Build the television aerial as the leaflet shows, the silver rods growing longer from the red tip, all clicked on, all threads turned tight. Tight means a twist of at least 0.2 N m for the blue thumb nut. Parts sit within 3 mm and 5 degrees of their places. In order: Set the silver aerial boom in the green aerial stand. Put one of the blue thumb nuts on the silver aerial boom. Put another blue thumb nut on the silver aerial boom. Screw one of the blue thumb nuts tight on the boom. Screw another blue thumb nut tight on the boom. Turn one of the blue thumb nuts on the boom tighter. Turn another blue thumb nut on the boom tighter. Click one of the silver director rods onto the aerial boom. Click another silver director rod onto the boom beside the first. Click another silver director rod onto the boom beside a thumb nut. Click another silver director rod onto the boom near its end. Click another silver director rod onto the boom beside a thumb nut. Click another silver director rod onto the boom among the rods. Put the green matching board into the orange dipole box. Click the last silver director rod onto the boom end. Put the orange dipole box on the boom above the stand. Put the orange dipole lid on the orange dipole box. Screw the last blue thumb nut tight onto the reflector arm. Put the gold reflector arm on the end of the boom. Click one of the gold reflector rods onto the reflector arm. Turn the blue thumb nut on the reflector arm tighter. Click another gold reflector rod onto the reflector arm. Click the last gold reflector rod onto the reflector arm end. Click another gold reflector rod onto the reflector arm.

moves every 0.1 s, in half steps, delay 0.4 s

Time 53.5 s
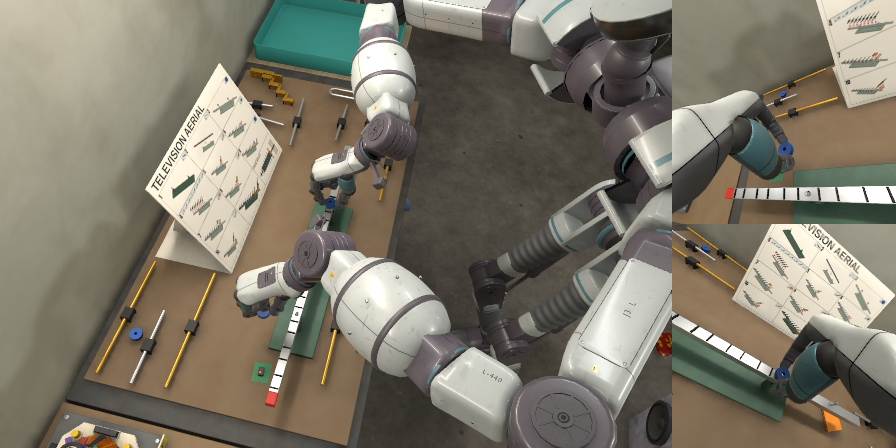C554 R507752454501600501403501523009t522538653i523578655m509556578e539685561 L476745376499600499600501505009t522462653i524419654m509444579e577666291

L522528506502518499500e514510492
L505526501502510499500e505510497
L500516500
hold
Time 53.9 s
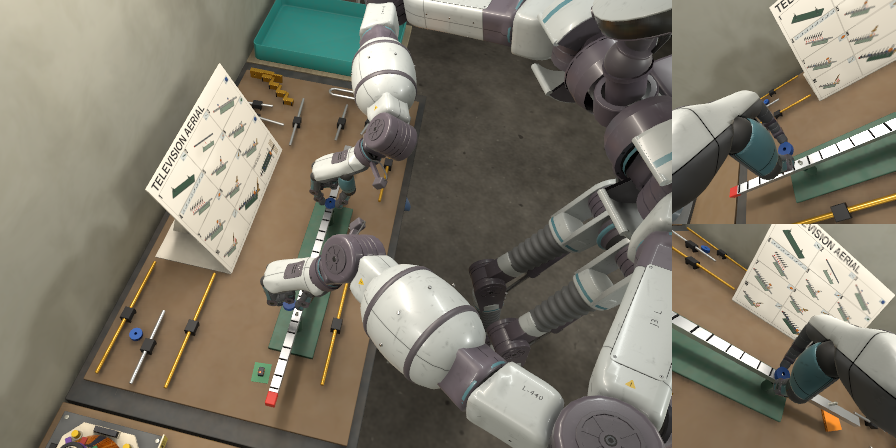C554 R507752454501600501403501524009t522538653i523578655m509556578e539684561 L488744379499600499598501482009t522462653i524419654m509444579e585664285

hold
hold
L502506496
L506512494
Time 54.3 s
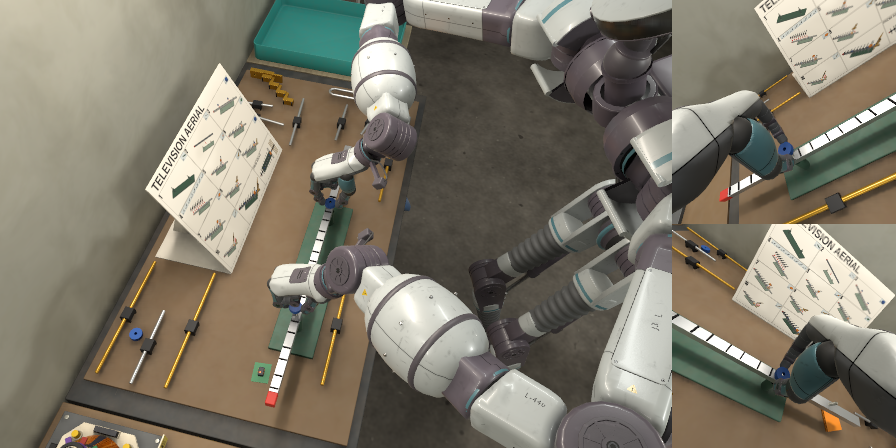C554 R507752454501600501403501523009t522538653i523578655m509556578e539684561 L489748379499600500597501477009t522462653i524419654m509444579e585666285

L505512497500502500500
L502510499
L500510500
L500510500
L500508500
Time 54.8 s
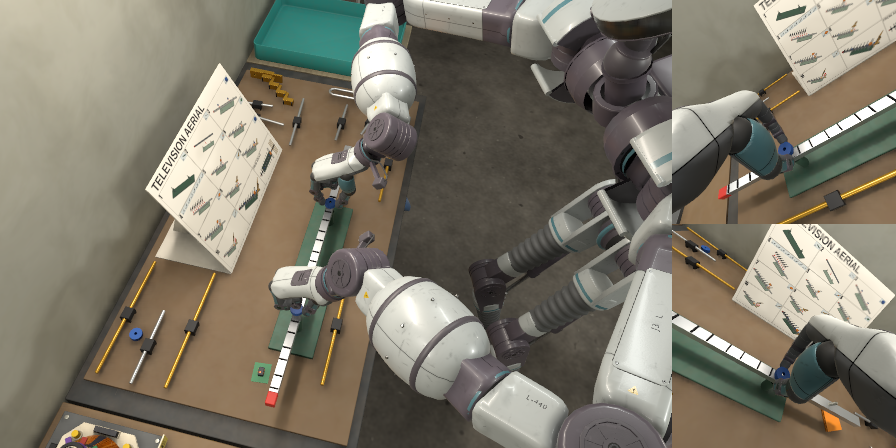C554 R507752454501600501403501523009t522538653i523578655m509556578e539684561 L490750378499600500597501477009t522462653i524419654m509444579e586667285

L500506500
hold
hold
Rt501509498i501491498 Lt502492498i501508498
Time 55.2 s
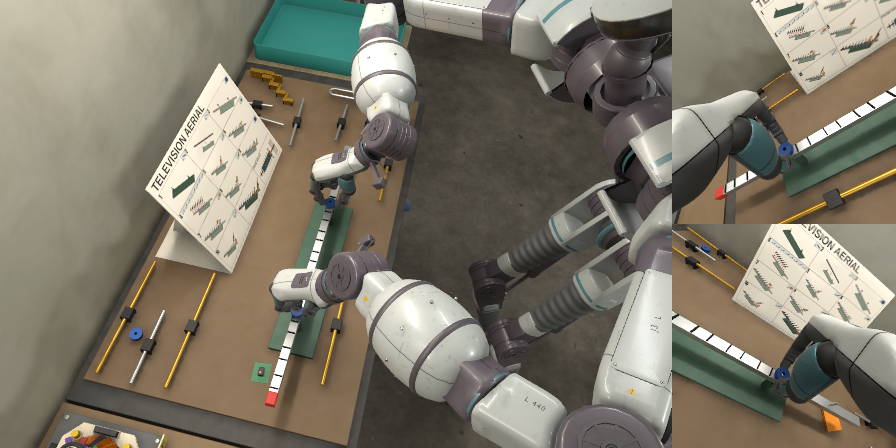C554 R507752454501600501403501524009t522538653i523578655m509556578e539684561 L490751378499600500597500477009t522461653i524419654m509444579e586668285

Rt500503499i500497499 Lt500497499i500503499
Rt500499500i500501500 Lt500501500i500499500
hold
Rt500499500 Lt500501500
Ri500501500 Lt500501500i500499500
Rt500497500i499503500 Lt500502500
Rt500494500i499506499m500499504 Li500499500
Rt500496500i500504499m500498508 Lt500501500
Rt500499500i500501500m500499510
Rm499499509 L500502500t500502500m500501504
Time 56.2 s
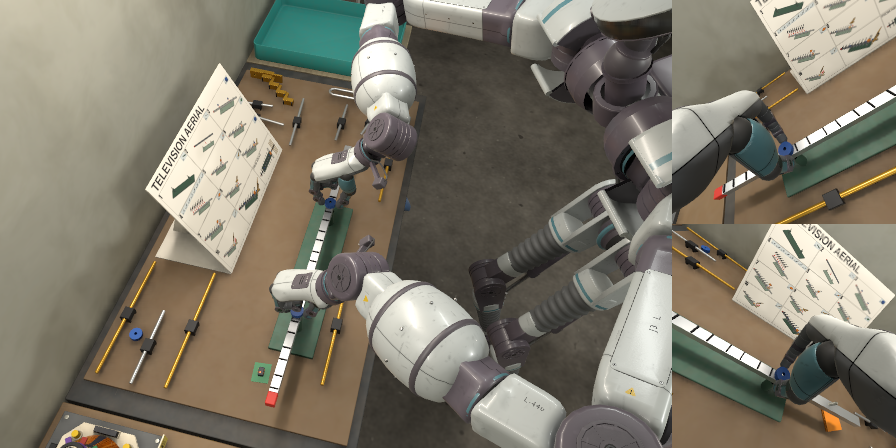C554 R507752454501600501403501524013t522535653i523581655m509556578e539684561 L490752378499600500597501477013t522464653i524417654m509444579e586668285

R500504500i500499500m499500506 L497504502t499503500i499500500m500500507
R501508497 L497506499m500500507
R514508480m500501502 L510504482m500500507
R525504467 L522502466t500501500m500500503
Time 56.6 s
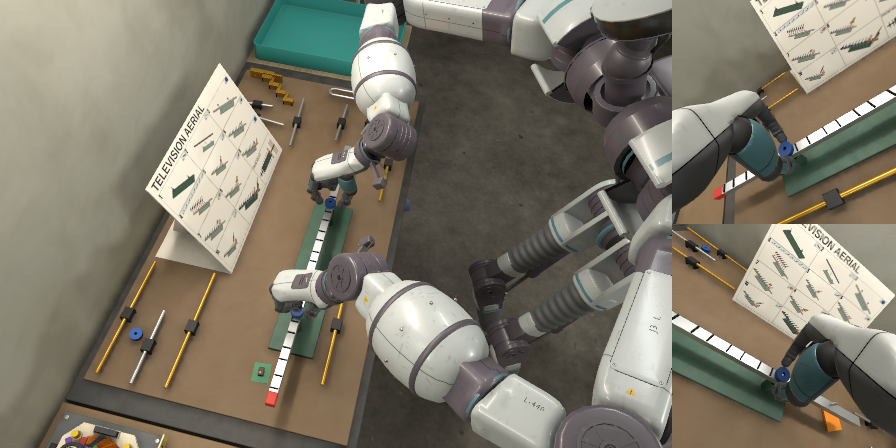C554 R506752454501600501403501524018t521531653i523585655m509554587e539684561 L490752378499600500597501477014t522465653i524416654m509444579e586668285

R513500483500500500500 L512500481m500500503
R498500508 L498500508m500500502
R496500528i500495499e516488528 L497500530e475496513
R503500536e518488531 L504500537i500504500m500500502
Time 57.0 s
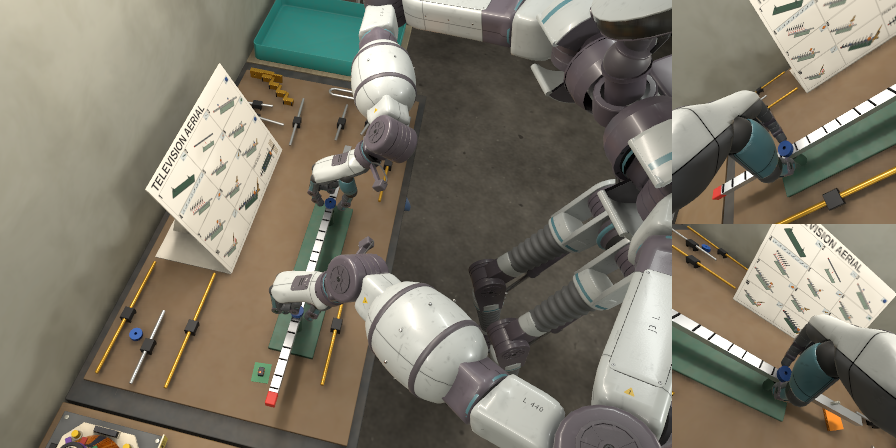C554 R508754451501600501403501524018t521532653i523586655m508554592e537687557 L491753376499600500597500477017t521467653i523415655m509445588e589668283

R517500532i500496499e518494526 L517498532
R521500524i500496499e516498523 L519498524m500501502
R485500518e511492519 L482498517i501505499
R446500516i500495500e507488512 L445500514i501505499
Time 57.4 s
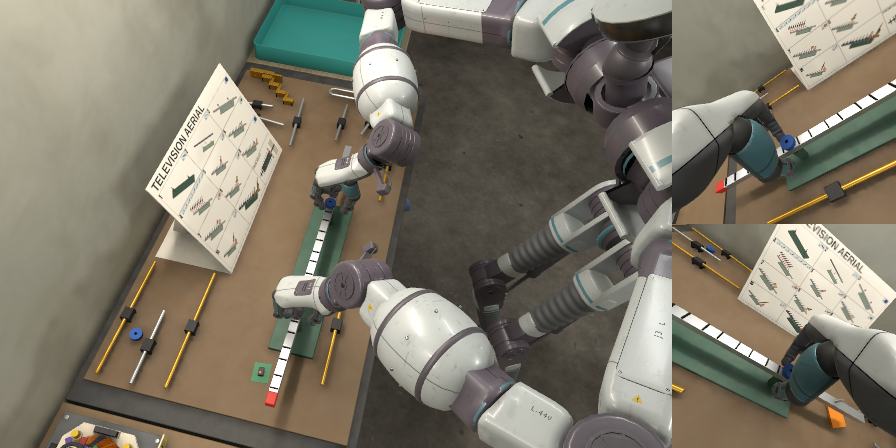C554 R508754453501600501403501523018t521532653i523586655m508555592e539685561 L491753377499600500597501477018t521468653i522413655m509445590e587668284

R456502500i500499500e497494499 L456502500i500501499
R490502483i500501500e488504484 L491502485i500498500
R504500472e483506475 L503500470t498495500
R498498466t505504500 L496500463t497494500
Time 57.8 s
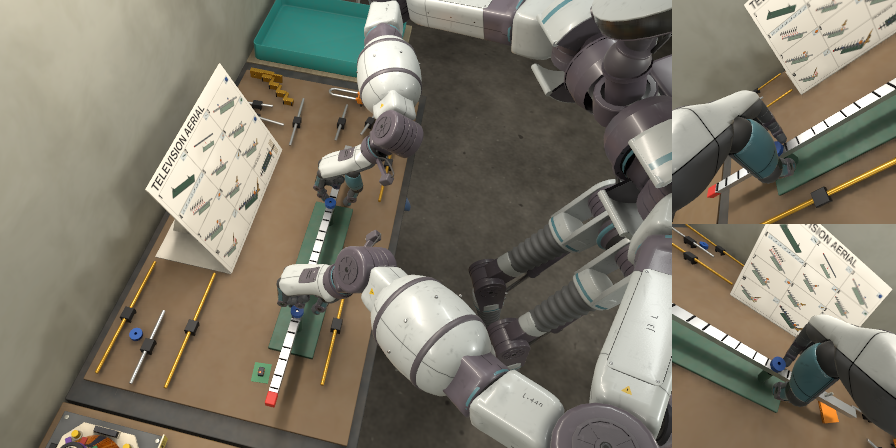C554 R507753458501600501403500524017t521532653i523583654m508555592e542684565 L490753383499600500597501477016t521468653i523418655m509446593e582668288

R483500468 L482502466t496494499
R480502475t505505499 L480504477t496493498
R515502482t504506499 L515502482t497493498
R555500486t502506499e494510490 L555500486t499494499
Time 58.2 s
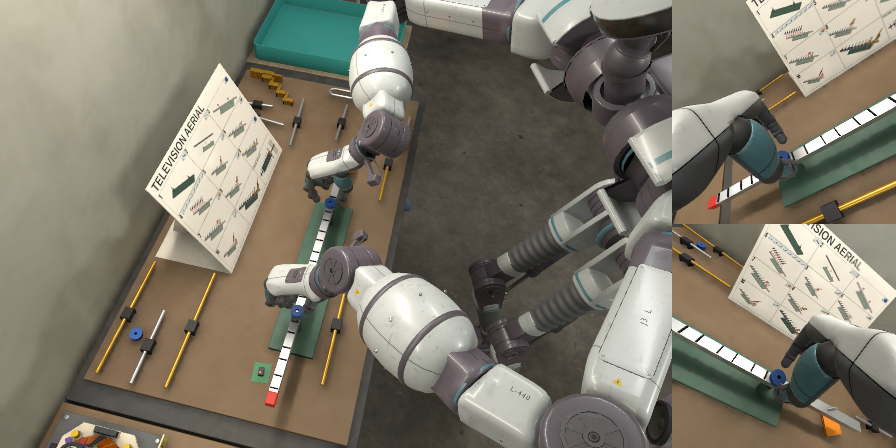C554 R504753455501600501403501523020t518529654i523583654m508555592e539684560 L487752380500600500597500477020t524472654i523417654m509446593e584667286

R545498501t500501500e501504502 L546498499500498500500t501499500
R510496517t498499500e510494520 L510496517t501502501
R495502531t498498500e516492528 L495500531t502503501i500502500
R501504537i499498500 L501500537
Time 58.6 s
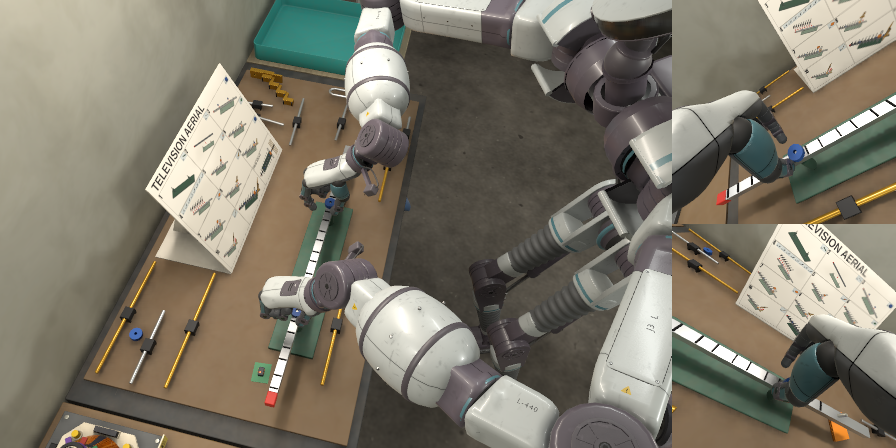C554 R505754449501600501403501524016t523533653i523583654m508555593e536686556 L488753374500600500597500477014t520466652i523416654m509446593e589668283

R517502532 L517500532i501504500
R520498523i499497500 L520498523t500501500
R484498516 L484498516e476494514
R445500514i500496499 L445502514i500504499e456494528
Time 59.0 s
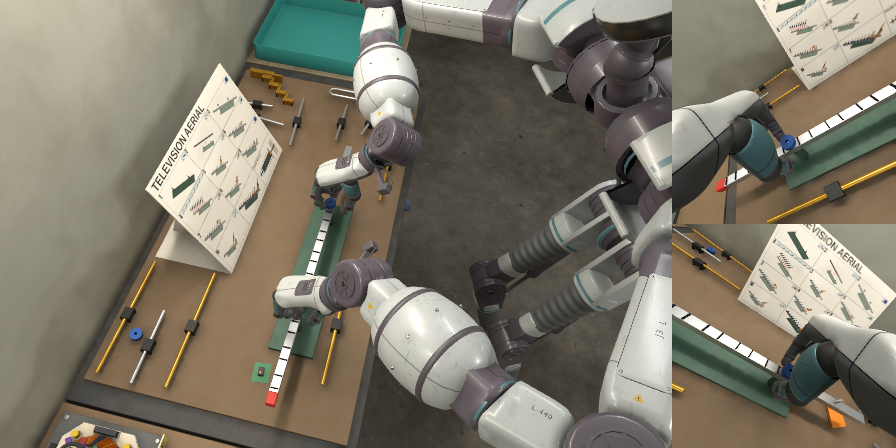C554 R508754453501600501403501523017t522533653i523586655m508555593e539685561 L491753377500600500597500478017t521467653i522413655m509446593e587669284

R456502500i500499499 L454504501i500501500
R488504484 L488504484i499499500
R503498470i500501500 L502498468
R497498464 L496500463t496494499
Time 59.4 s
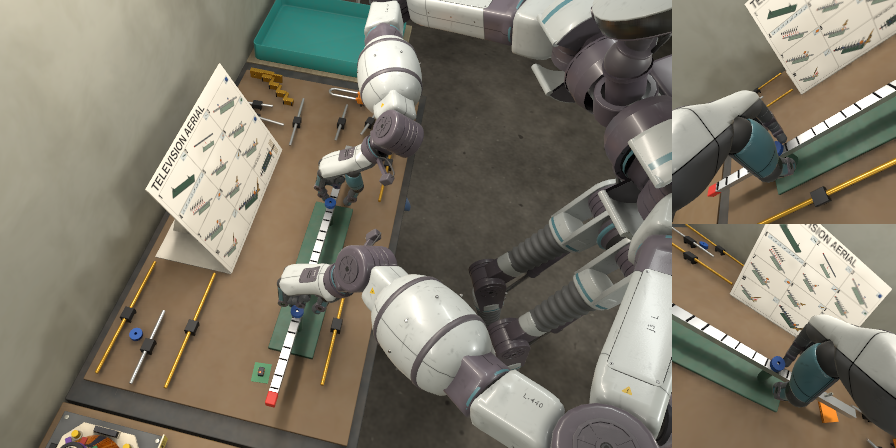C554 R507753458500600501403500524017t522532653i523584655m508555592e542684565 L490752383499600500597501477016t521468653i523417655m509446593e581668288

R483500468t505504500e482500474 L482502466t495494499
R481502476t506505500e484496477 L480502475t495493499
R515502482e488502484 L517502481t496492498
R555500486t503506500e493512488 L555500486
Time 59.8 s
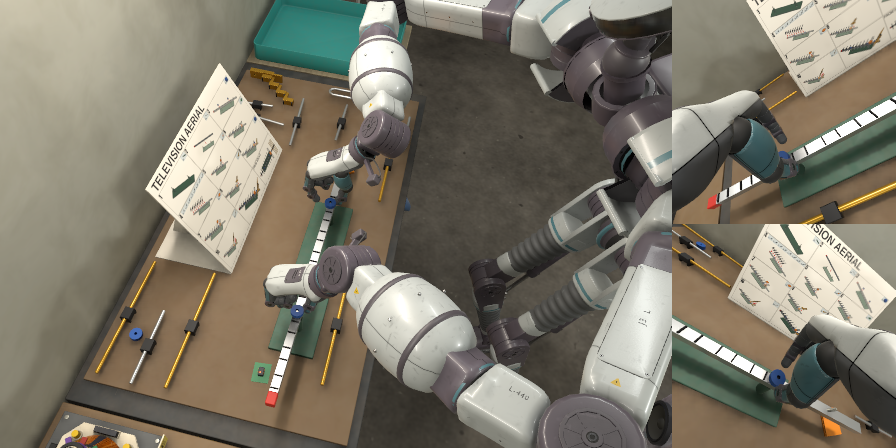C554 R504753455501600501403501523019t518529653i523583654m508555592e539685560 L487752380500600500597500478020t525472654i523416655m509446593e584668287

R544496500t500502500e502506503 L544496500t500499500
R510496517t498499500 L510496517t502503501
R494502529 L494502529
R500504535t498498500 L500502535
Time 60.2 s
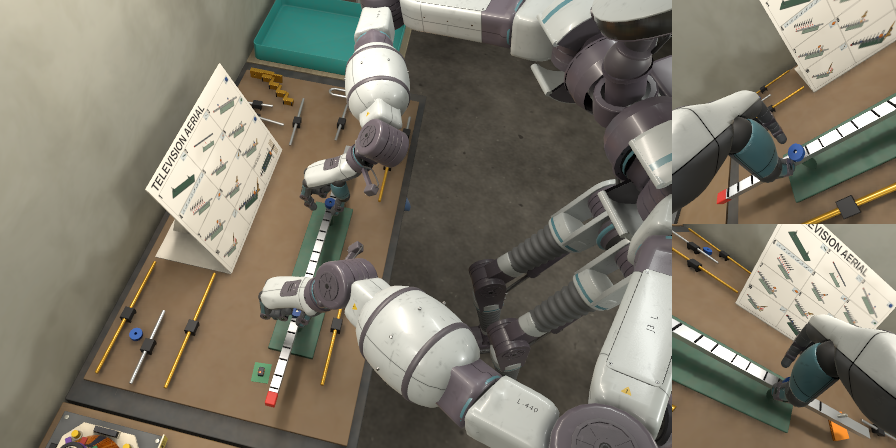C554 R505754450501600501403501524016t523533653i523584654m508555593e536686556 L488753374500600500597500477014t519465653i523416655m509446593e589668283

R517502532i499497500 L517500532i501504499
R521498524 L521498524e493498504
R485498518 L485498518e474494515
R445500514i500495499e504486511 L445500514i500504499e458496527
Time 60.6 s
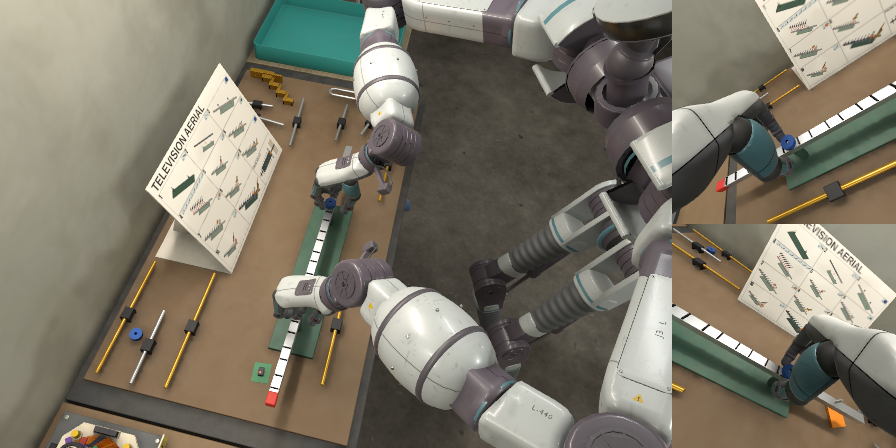C554 R508754452501600501403501523017t522533653i523586655m508555593e539685561 L491753377500600500598500478017t521467653i522413655m509446593e587669284

R456504500i500498500e496490498 L454504501i500501500
R488502484i500501500e488500484 L488502484i500499500
R503500470i500501500e482510474 L502500468
R497500464t505504500e479510468 L496502463t497494499
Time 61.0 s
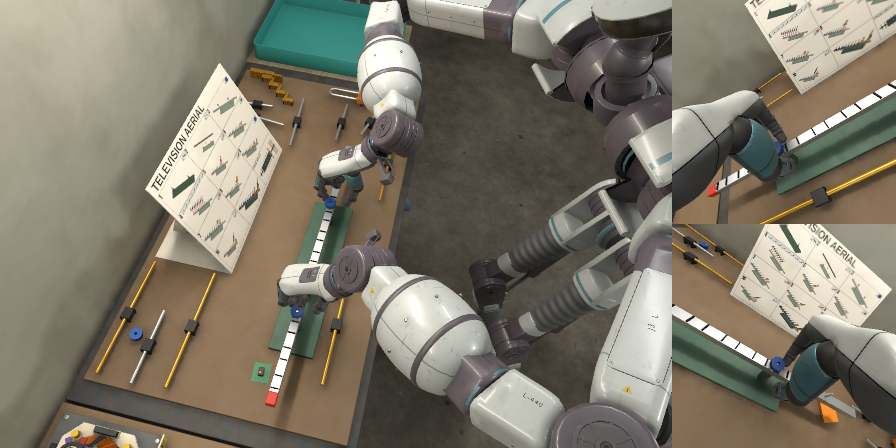C554 R508753458501600501403500524017t521532653i523584655m508555592e542684565 L490752383500600500597500477016t521467653i523417654m509446593e582668288

R483500468t505504500e482502474 L482502466t496494499
R480502477t506505499e485500479 L479502476t495493498
R515500482t504506499e490506483 L515500482
R555500486t502507499e495512487 L555500486t499494499
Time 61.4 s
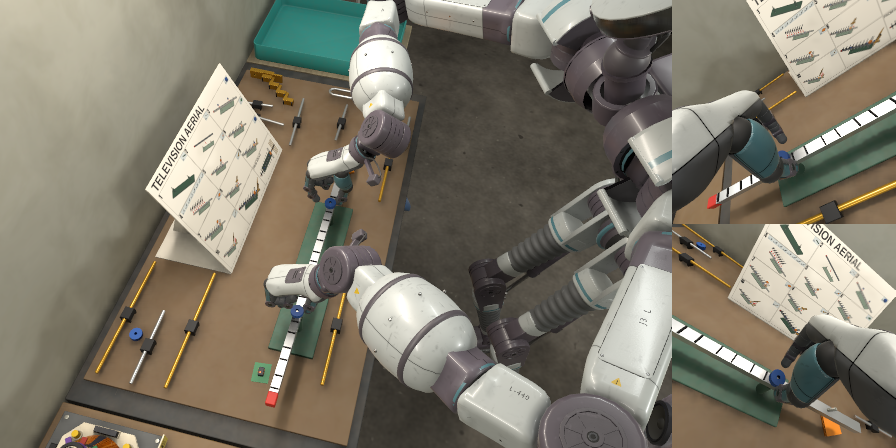C554 R504754455501600501403501523020t518529653i523584655m508555592e539685560 L487752380500600500597500478020t525472654i523416654m509446593e583668287

R544496500t500502500e502506503 L544496500t501499500
R512498516t498499500e510498517 L512498516t501502501
R494504529e516494528 L494502529t502503501i500502500
R499504538t498498500e521492532 L500500535
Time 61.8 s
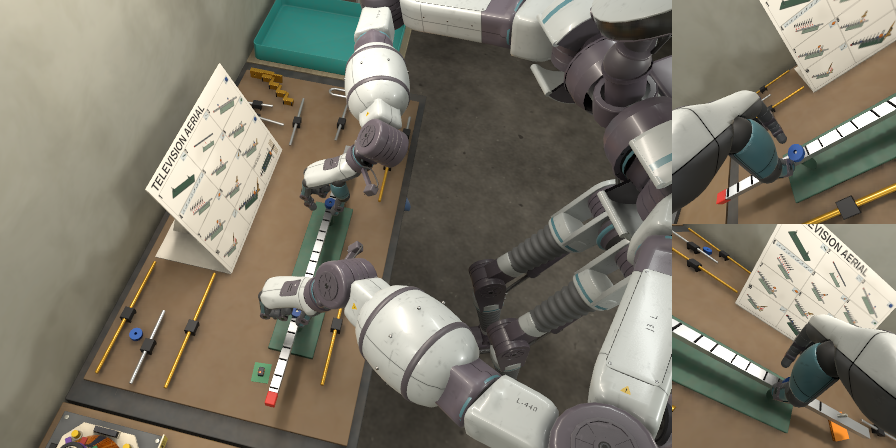C554 R505754450501600501403501524016t523533653i523584655m508555593e536686556 L488753375500600500597500477014t520466652i523416654m509446593e589667283

R517502532i499497499e518498526 L517500532i501504500
R520498523e515498521 L520496525
R485498518i500496499e510494517 L484498516i500504500
R445500514e506490510 L444500512
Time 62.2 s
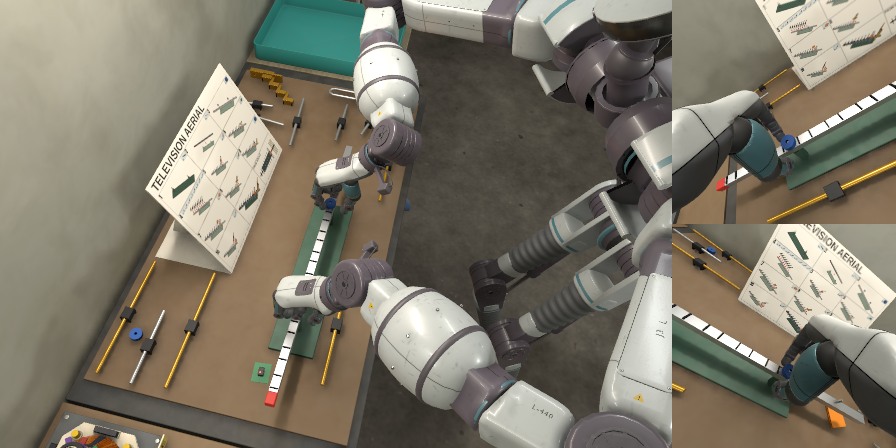C554 R508754453501600501403501523017t522533653i523586655m508555593e539685561 L491753377500600500597500478017t521467653i522413655m509446593e587668285

R455504499i500499500e496494498 L456506500i499500500
R488502484i500501500 L488502484
R504500472 L503500470t498496499i500498500
R500498465t505504500 L497500464t496495499
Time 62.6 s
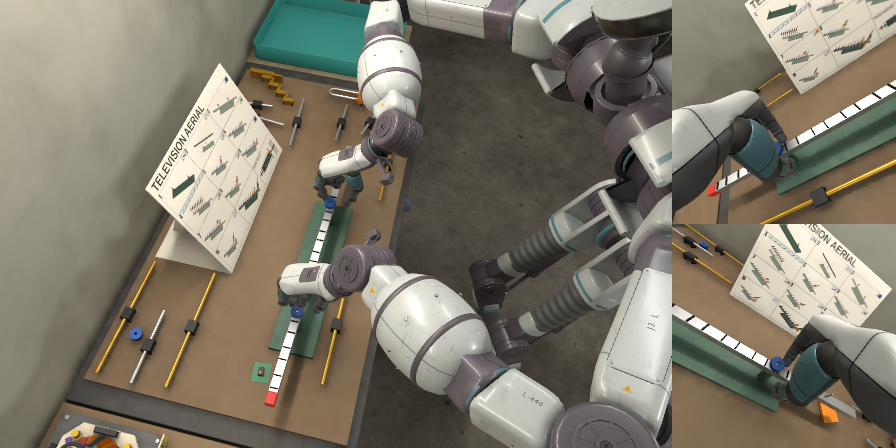C554 R508753458501600501403500524016t521532653i523583654m508555592e542684565 L490752383499600500597500477016t522468653i523417655m509446593e582669288

R483500468 L482502466t495495499
R472502477t506505500 L474502476t494493499
R479502489 L479502489
Rt502507499 Lt499493499
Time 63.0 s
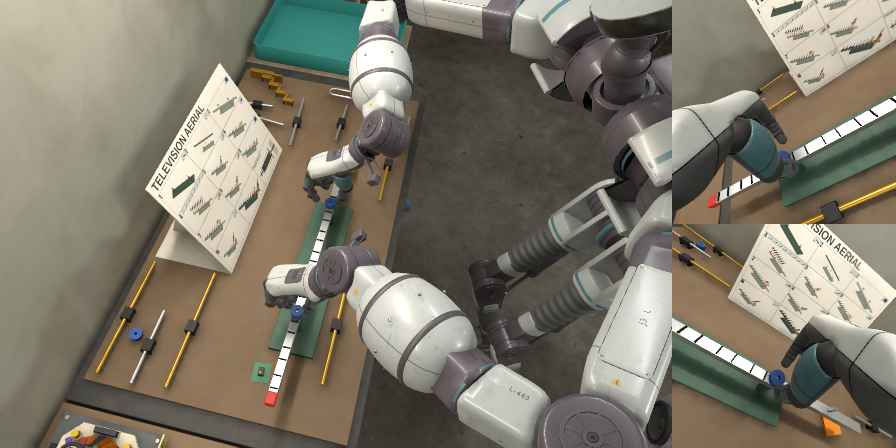C554 R504754455501600501403501523020t518529653i523584654m508555592e539685560 L487752380500600500597500477020t525472654i523416655m509446593e584668287

hold
Rt500507499 Lt502497499
R503502501t499507499 L504502500t503499499
R534502494t498507499e497500499 L534502491
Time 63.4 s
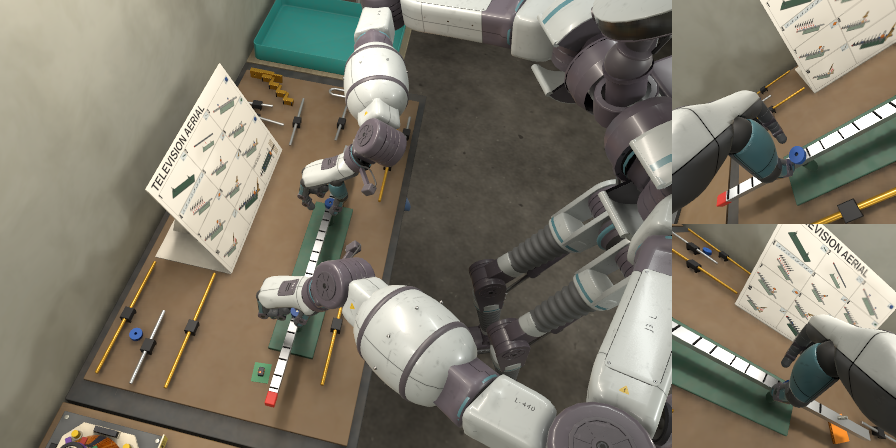C554 R501754450501600501403501523020t523529654i523584654m508555592e537685557 L483753375500600500597500477016t518467653i523416655m509446593e584668286

R561502489e495506491 L560500488t504502500
R544498500t498501500e501504502 L544498500t503503501
R507498516t499496500e510496517 L510498517t501503501
R495502531i500499500 L495502531
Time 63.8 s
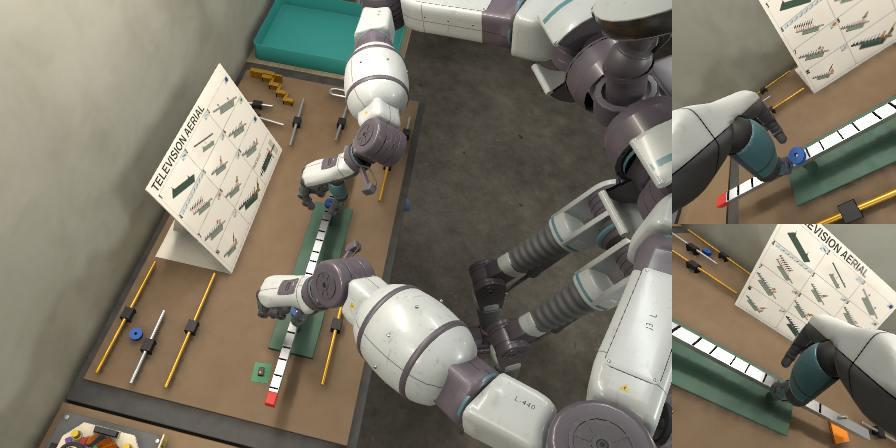C554 R502753450501600500403501524016t524533653i523584654m508555592e537685557 L484753375500600500597500477012t519463652i523416655m509446593e586668285

R501502537t499496500i499498500 L500502535i501504499
R517502532 L516500530
R520500523i499496500 L520498523i501504499e491496505
R484498516 L482498517i500504499
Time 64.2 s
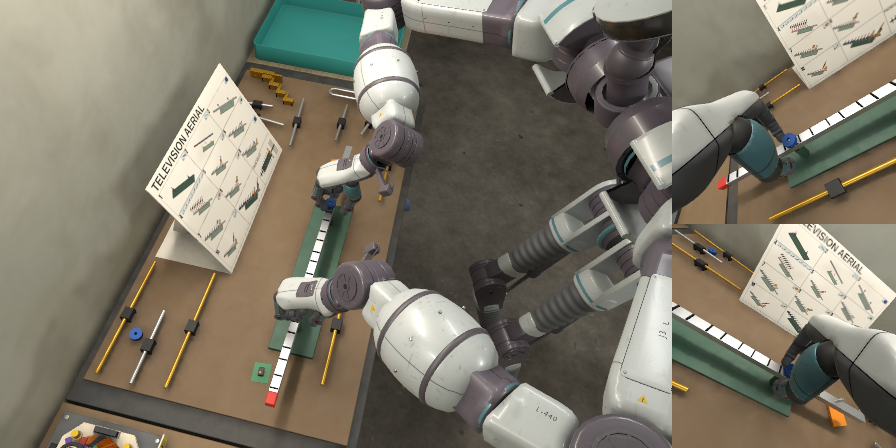C554 R509753451500600501403500523015t522535653i523586655m508555592e538685559 L491753376499600500597501478017t522467653i522413655m509446593e588669284

R445500514e504486511 L444500515
R456502500 L456502500i500501500
R490502483i500501500 L490502483i500499500
R503498470 L502498468i500498501
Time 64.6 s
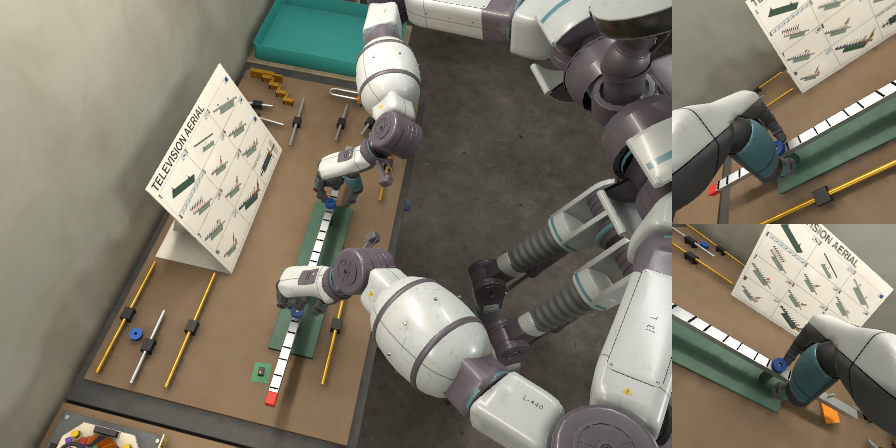C554 R510753457501600500403501524018t521532653i522586655m508555592e542685564 L493753382500600500597500477017t522468653i523415655m509446593e584669286

R497498464t505503501 L496500463t495496499
R483500468 L482502466t494495499
R480502477t506505500 L479502476t494494499
R515502482t504506499e490502483 L515502482t496493499e523492484
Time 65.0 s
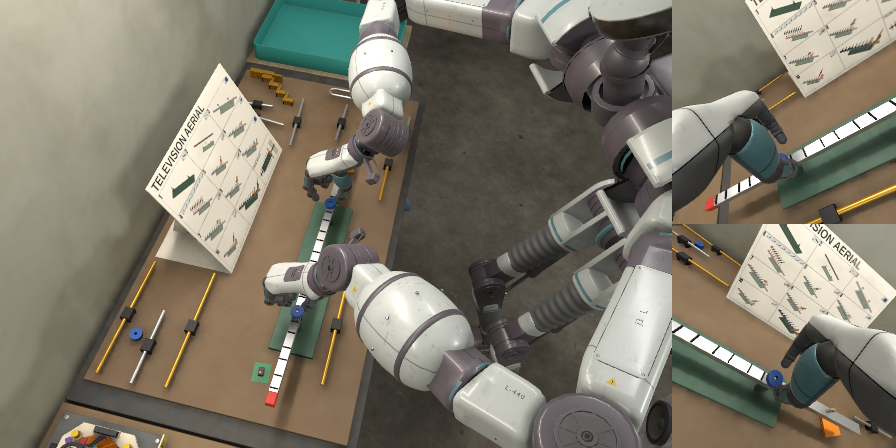C554 R504754457502600501403501524019t518530653i523583655m508555592e540684562 L487753382500600500597500477019t525471654i523417654m509446593e583668287

R555500486t502507499e492506486 L555500486e545494473
R545496501t500502500e501504502 L546496499t501500500
R512498516t498499500e511498519 L512498516t503502501
R494502529t498498500e517492529 L494500529i500503499
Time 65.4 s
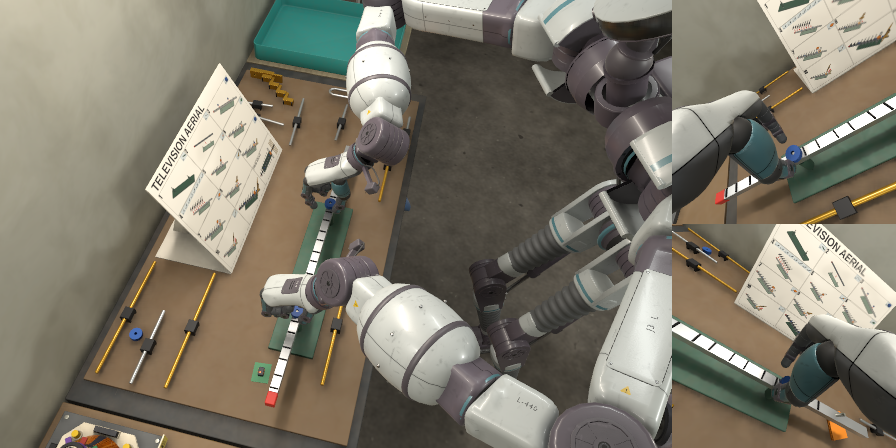C554 R502754450501600501403501524019t523530654i523584655m508555593e536685557 L485753375500600500597500478017t519468653i523416655m509446593e586668285

R500502535t498498500 L500500535
R517500532i499496499 L517500532i501504499
R520498523 L520496525
R483498519 L483498519i501505499
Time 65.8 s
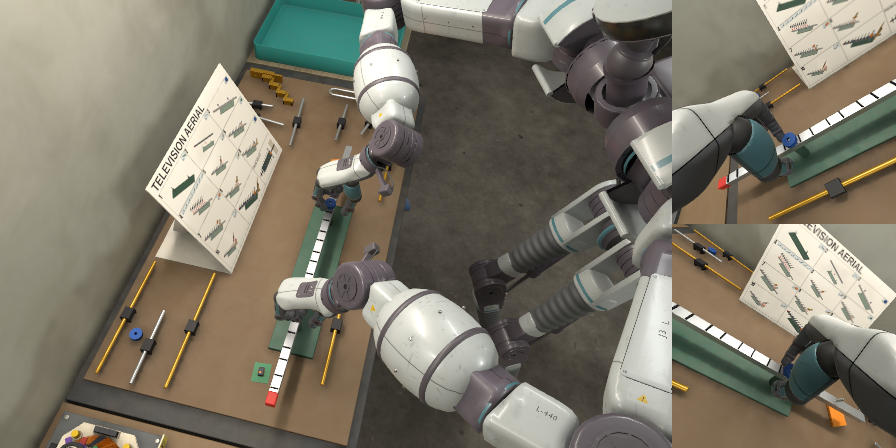C554 R509753451501600501403500523017t523533653i523587656m508555593e538685559 L491753376499600500598501478017t520467653i522413656m509446593e588668284

R445500514i500495499e507488512 L445500514e458496527
R456504500i500498500e496490498 L456504500i499500500
R490504483i500501500 L490504483
R503500470 L503502470t498496499i499498501
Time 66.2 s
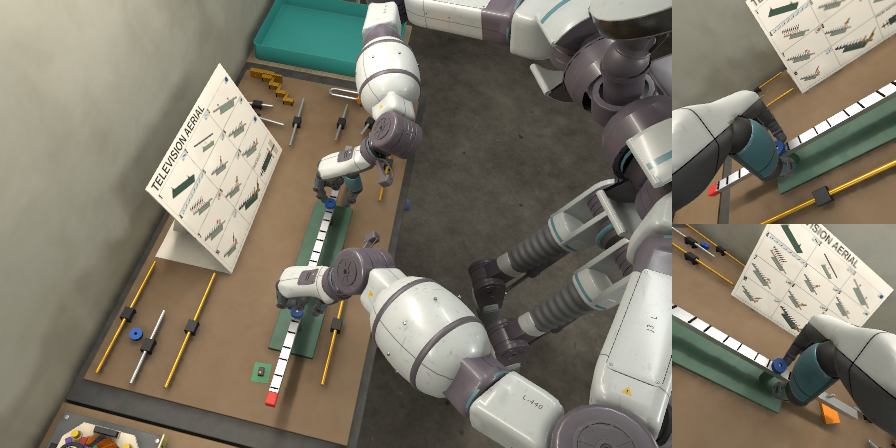C554 R510753457501600500403501524018t521532653i522586655m508555592e542685564 L493752382500600500597500477017t521468654i523416655m509446593e584669286

R497498464t505503500 L496500463
R484500470t505504499 L482502466t495495498
R480500477t505505499 L479502476t495494498
R515500482t504506499e488502484 L515502482t496493498
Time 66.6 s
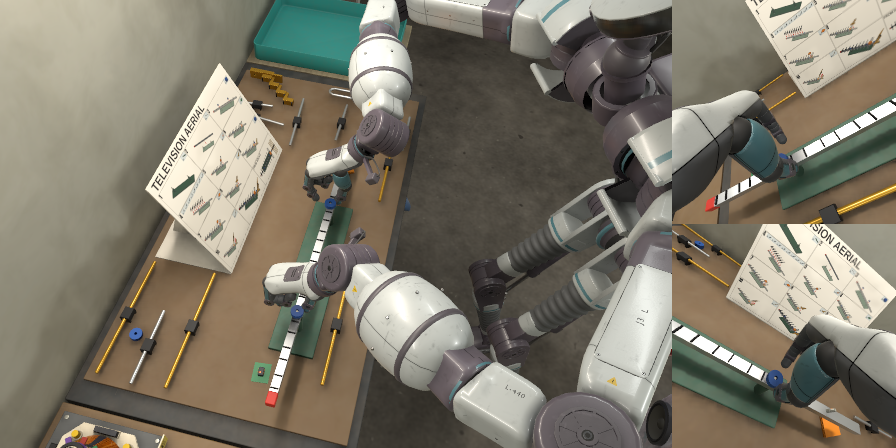C554 R504754457502600501403501523019t518529653i523583655m508555592e540684562 L487753382500600500597500477019t525471654i523417654m509446593e583668287

R554500484t502506499e491506489 L555498486
R544498500t500502500 L546498499t501499500
R510496517t498499500 L511496514t502502501
R495502531t498498501 L494502529e476498514
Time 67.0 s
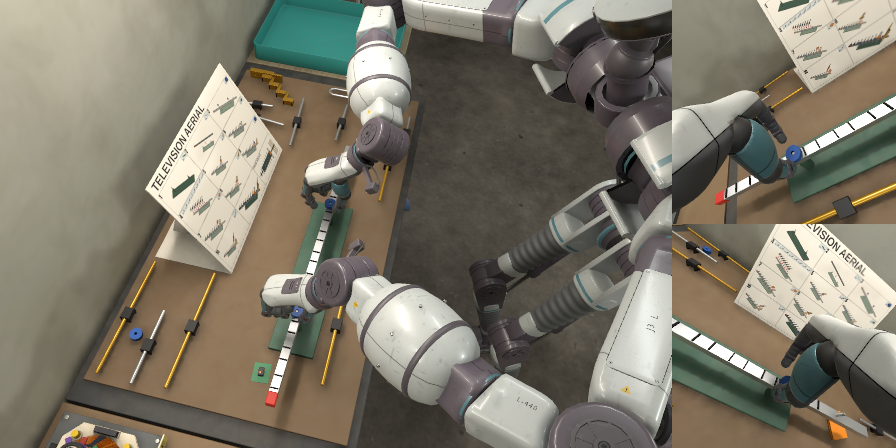C554 R502754450501600501403501524019t522530653i523584655m508555593e536685557 L485753375500600500597500478018t520469653i522415655m509446593e586668285

R501504537 L501502537i501504499e479496512
R517502532i499497499 L515498533
R520500523 L520498523i501504499
R484498516i500496500 L484498516t501500500
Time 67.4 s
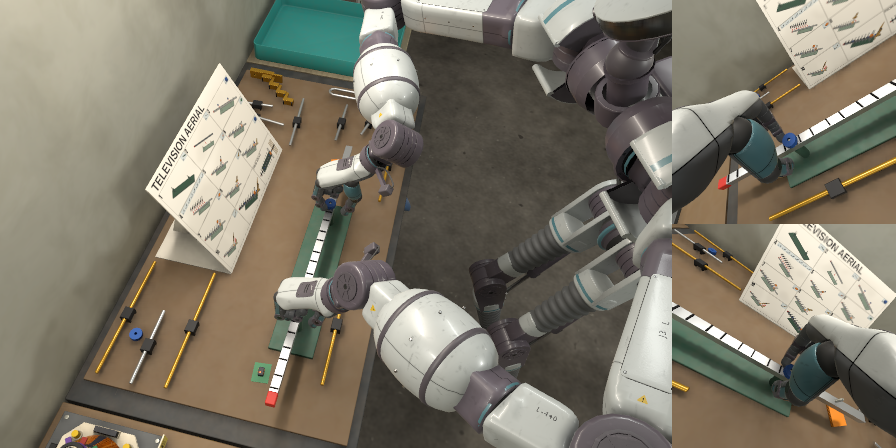C554 R509753451500600501403500523017t522534653i523586655m508555593e538685559 L491753375499600500598501478017t520467653i522413656m509446593e588668284

R445500514i500496500 L445500514i500504499
R456502500i500499500e495488499 L454504501i500501500
R490504483i500501500 L491504485i499499500
R503498470 L503500470e520492486
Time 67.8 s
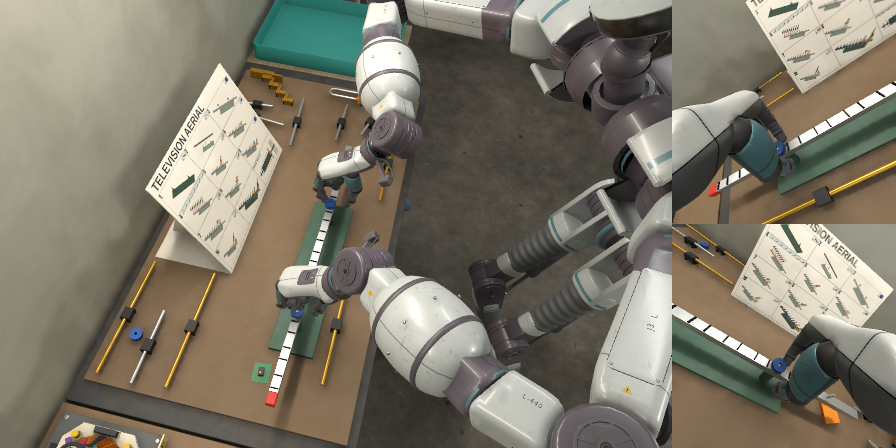C554 R510754457501600500403501524018t522532654i522585655m508555592e542685564 L493753382500600500597500477017t521468653i523415655m509446593e584669286

R498498466t504503499 L496500463t496495499i500499500
R483500468t505504499 L482502466t495495499
R480502475t506505499 L479502476t494493499
R515502482 L514500480
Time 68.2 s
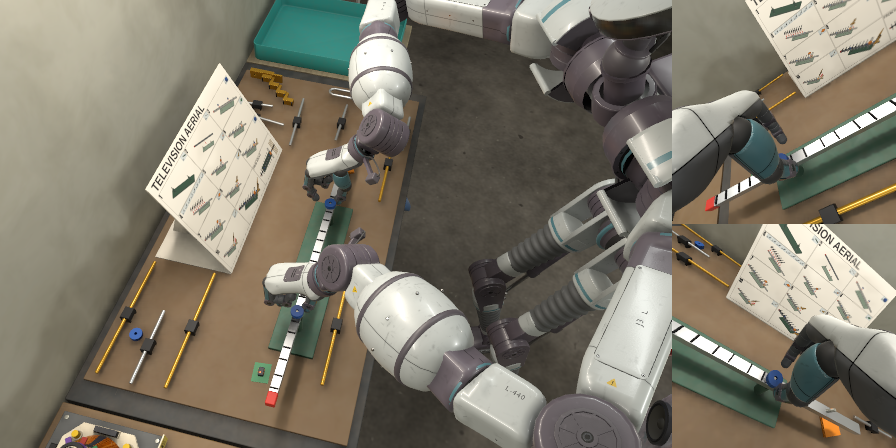C554 R504754457502600501403501524019t517530654i523583655m508555592e540684562 L487753382500600500597500477020t525471654i523417655m509446593e583668287

R553500487t503506499e495510487 L554498484t499494499
R545498501t500501500e501504502 L545498501t501499500
R512496516t498499500e510496517 L510496517t502502500
R494502529e516494528 L497502530
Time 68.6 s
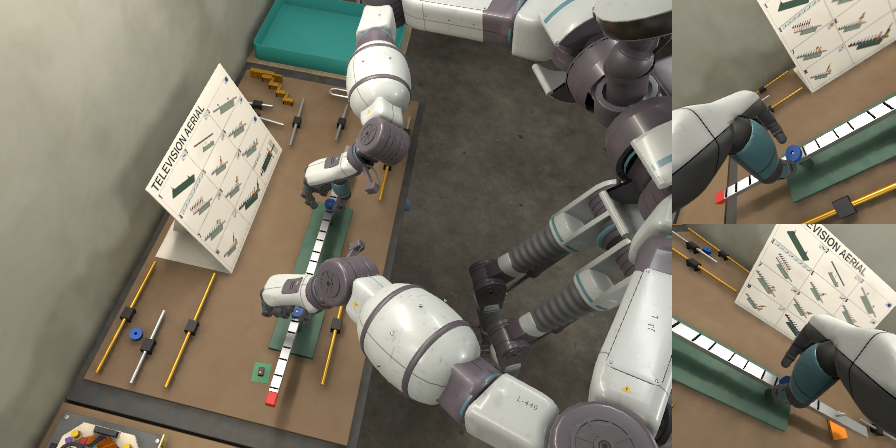C554 R502754450501600501403501524018t523531653i523584655m508555593e536685557 L485753375500600500597500478017t519468653i523416655m509446593e586668285

R498502536i499496499e519494528 L501502537
R517502532e518498526 L517500532i501503500
R528498523i499496499e515498521 L525496522i501504500
R520498509 L520498509
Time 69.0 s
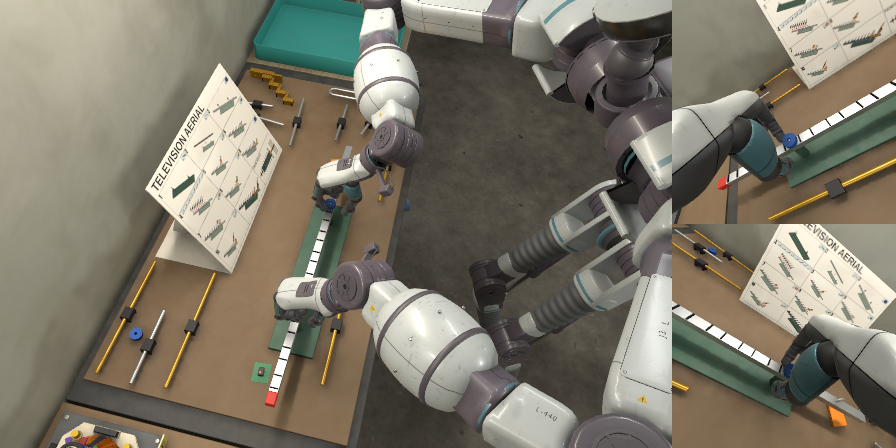C554 R509753451500600501403500523017t523533653i523587655m508555593e538685559 L491753375499600500598501478016t520466653i522413655m509446593e588668284

R507500500i500495499 L507502500t501501500i500504499
Ri500495499 Li500505499
hold
R496500498i500495499 L496502498
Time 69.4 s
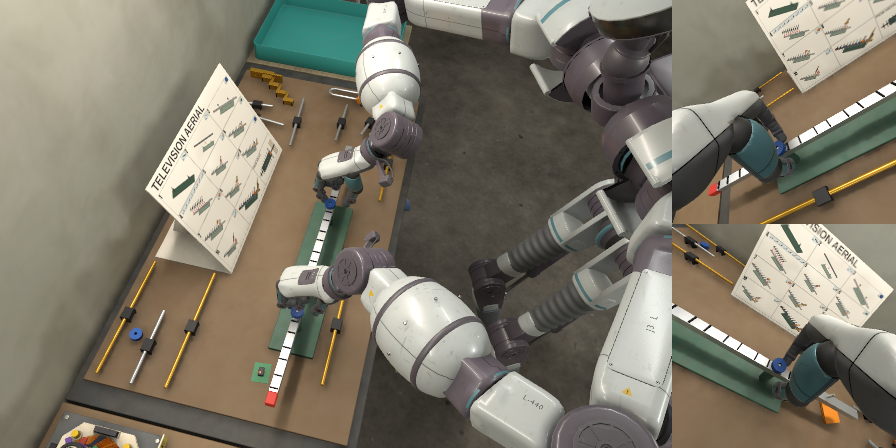C554 R512754457501600500403501524017t522533653i522586655m508555593e541685564 L494752382500600500597500477017t521467653i523414655m509446593e586669285

R467500503i500495499 L466502506i499504499e474494515
R438500509 L439502511e456494528
R453500500i500499500 L455502499i499500500e475498517
R491502485i499502501 L490502483i500497500e509496492
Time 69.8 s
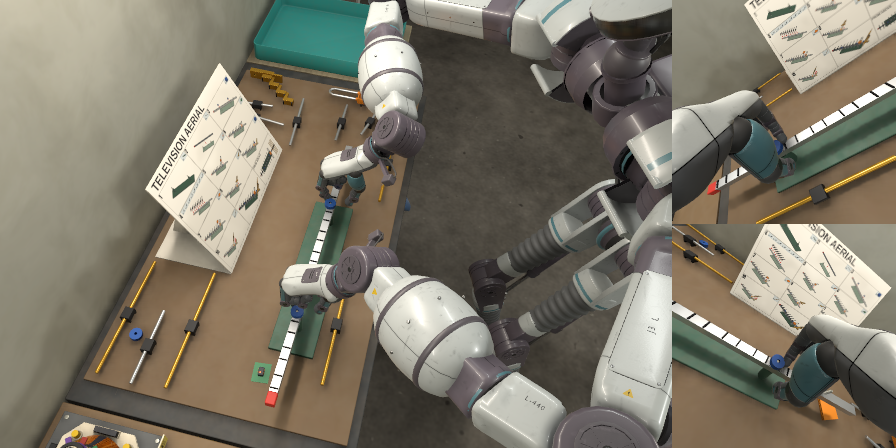C554 R511754457501600501403501524017t522533653i523585655m508555592e541685564 L494753382500600500597500477017t522468653i523416655m509446593e586669285

R504500472t501504500i499503501 L502500468t498496500
R497498464t503504500 L497500464t496496500
R483500468t504505500i500501500 L483502468t495495500i500499501
R476502479t505506500 L475502478t495494499
